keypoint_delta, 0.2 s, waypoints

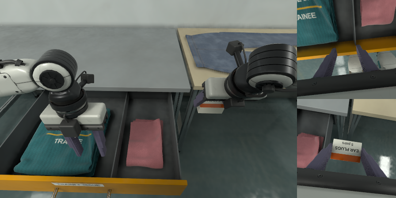R 206 362 333, 2 87 49, 100 0 -3, 78. L -166 409 188, 0 99 -12, 100 0 0, 58. Base. Head 0 46. Camera 610, 0 72 70, 100 0 0

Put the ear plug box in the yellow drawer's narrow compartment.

R463518515503499501494500501 L487505476496499491505499491 B500500500 E500500
